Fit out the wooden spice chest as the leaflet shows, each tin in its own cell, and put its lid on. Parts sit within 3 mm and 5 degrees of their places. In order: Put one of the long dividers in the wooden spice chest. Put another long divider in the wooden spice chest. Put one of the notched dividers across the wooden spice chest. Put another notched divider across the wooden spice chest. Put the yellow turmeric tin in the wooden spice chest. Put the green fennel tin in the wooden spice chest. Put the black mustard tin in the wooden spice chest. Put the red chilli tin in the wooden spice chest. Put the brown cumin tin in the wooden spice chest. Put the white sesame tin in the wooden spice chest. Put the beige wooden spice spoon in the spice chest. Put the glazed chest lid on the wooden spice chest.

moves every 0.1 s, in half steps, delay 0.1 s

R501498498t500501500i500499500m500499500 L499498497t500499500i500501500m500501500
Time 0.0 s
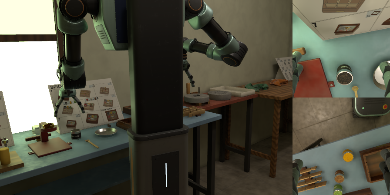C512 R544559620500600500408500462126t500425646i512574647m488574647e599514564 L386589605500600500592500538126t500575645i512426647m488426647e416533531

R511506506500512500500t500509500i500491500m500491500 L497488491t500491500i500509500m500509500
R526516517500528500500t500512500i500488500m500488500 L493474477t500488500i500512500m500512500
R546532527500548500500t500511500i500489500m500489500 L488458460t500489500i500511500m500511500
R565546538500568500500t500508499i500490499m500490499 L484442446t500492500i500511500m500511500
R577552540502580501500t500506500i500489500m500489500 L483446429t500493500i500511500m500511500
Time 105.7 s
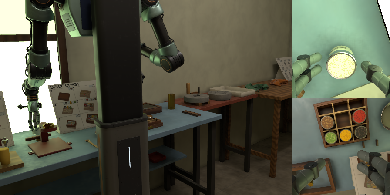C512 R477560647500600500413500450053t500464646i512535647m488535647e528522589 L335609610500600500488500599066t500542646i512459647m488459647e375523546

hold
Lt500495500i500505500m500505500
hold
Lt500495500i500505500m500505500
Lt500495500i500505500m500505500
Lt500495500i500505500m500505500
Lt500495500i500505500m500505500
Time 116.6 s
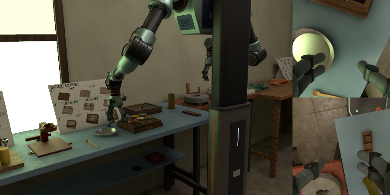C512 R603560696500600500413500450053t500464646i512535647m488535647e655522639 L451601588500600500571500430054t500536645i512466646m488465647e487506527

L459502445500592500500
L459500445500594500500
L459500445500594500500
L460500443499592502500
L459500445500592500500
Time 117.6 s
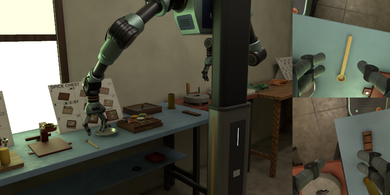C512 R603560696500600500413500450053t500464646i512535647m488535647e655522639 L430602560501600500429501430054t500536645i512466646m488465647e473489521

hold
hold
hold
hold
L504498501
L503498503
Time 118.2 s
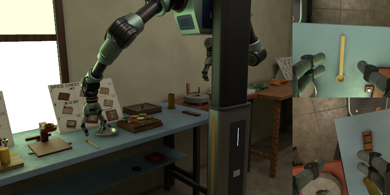C512 R603560696500600500413500450053t500464646i512535647m488535647e654522639 L428602557500600500420500440054t500536645i512466646m488465647e473488521

hold
hold
hold
L486512518t500492500i500507500m500507500
L467528538t500488500i500512500m500512500
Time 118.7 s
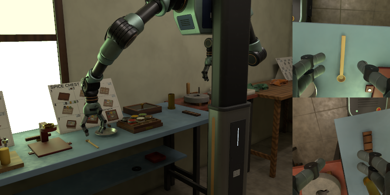C512 R603560696500600500413500450053t500464646i512535647m488535647e654522639 L428603558500600500420500440053t500536645i512466646m488465647e473489522

L463538543t500488500i500512500m500512500
L469544538i500511500m500511500
L484544524t500496499i500503499m500503499
L497540510t500497500i500502500m500503500
L503524499t500497499i500502499m500502499
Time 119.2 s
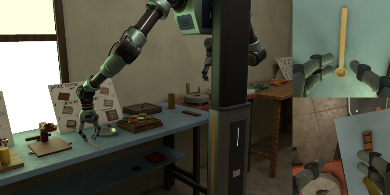C512 R603560696500600500413500450053t500464646i512535647m488535647e654522639 L420614567501600500420501440026t500523645i512479646m488479646e475505537

Lt500492498i500506499m500506499
Lt500499500i500500501m500501500
Lt500496499i500503500m500503500
L500498500t500503501i500498501m500498501
Lt500498500i500503500m500502500
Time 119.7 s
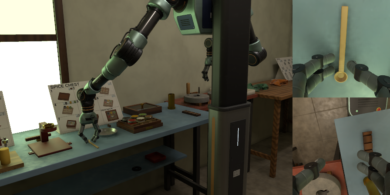C512 R603560696500600500413500450053t500464646i512535647m488535647e655522639 L421616567500600500420500440018t500518644i512482646m488482646e476508540

Lt500502501i500499500m500499500
L503502499
L503504499
L502504501
L503498499
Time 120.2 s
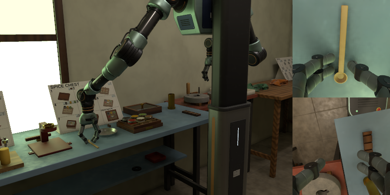C512 R603560696500600500413500450053t500464646i512535647m488535647e654522639 L420617567500600500420500440020t500519645i512482646m488481646e476508541

Lm500500501
L500498500
hold
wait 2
L503496499
hold
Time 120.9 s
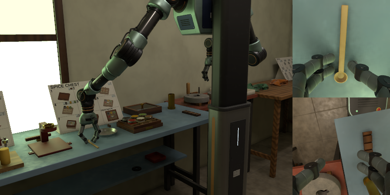C512 R603560696500600500413500450053t500464646i512535647m488535647e654522639 L420617567500600500420500440020t500519645i512482646m488482647e476508541

L501496498
hold
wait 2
Lt500496500i500504500m500506499
hold
Lt500496501m500506500
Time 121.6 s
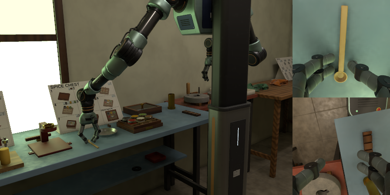C512 R603560696500600500413500450053t500464646i512535647m488535647e654522639 L420616567500600500420500440019t500519645i512482646m488482647e476508541

Lt500496500i500504500m500505500
Lt500495500i500504500m500504500
Lt500495500i500504501m500505500
Lt500495500i500504500m500505500
Lt500499500i500505500m500501500
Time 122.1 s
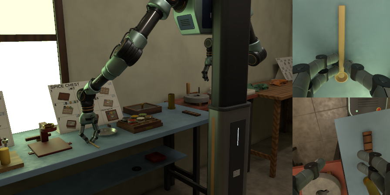C512 R603560696500600500413500450053t500464646i512535647m488535647e654522639 L420616567500600500420500440005t500512646i512488646m488490647e476508541

Lt500498499i500502499m500502499
Lt500494497i500504498m500505498
Li500503498
Li500502499
L503498499i500502500
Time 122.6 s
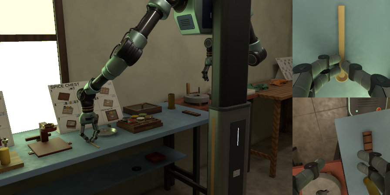C512 R603560696500600500413500450053t500464646i512535647m488535647e654522639 L420616567500600500420500440000t500509645i512491646m488492646e476508541

hold
L503496499t500498500m500502499
L503492499t500497499i500502499m500503499
L500476500t500496499i500502499
L500456500t500496498i500503498m500504498
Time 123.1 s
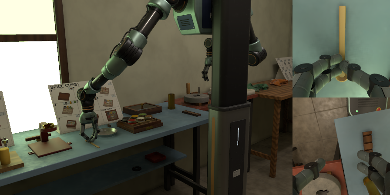C512 R603560696500600500413500450053t500464646i512535647m488535647e654522639 L421615567500600500420500440000t500506644i512493645m488495646e476507540

L511438499500506500500t500495498
L530424505502516501500t500494497i500504498m500505497
L559436513502530501500
L592466521501544498500
L610486525499554497500
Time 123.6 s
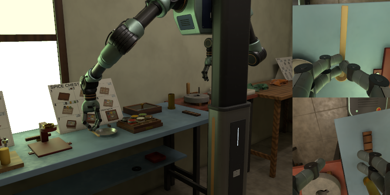C512 R603560696500600500413500450053t500464646i512535647m488535647e654522639 L424601568499600500415499447000t500505644i512494645m488494645e473493525

L612492526500558500500
L612494526500558500500
L612494526500556500500
L613492526500556500500
L610492525498556499500
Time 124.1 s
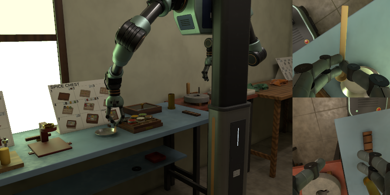C512 R603560696500600500413500450053t500464646i512535647m488535647e654522639 L456598576499600500400499501000t500505644i512494645m488494645e482493517

L611494528499556497500
L607494526501554498500
L594494522500548500500
L572494517500538500500
L545496510500524500500
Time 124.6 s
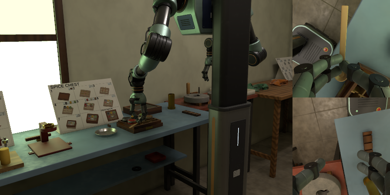C512 R603560696500600500413500450053t500464646i512535647m488535647e654522639 L485596583499600500413499549000t500505644i512494645m488494645e509504515

L518498504
hold
hold
hold
hold
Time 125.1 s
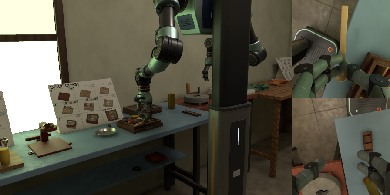C512 R603560696500600500413500450053t500464646i512535647m488535647e654522639 L490596584499600500419499558000t500505644i512494645m488494645e517506516

L501502498
hold
hold
hold
B498498495
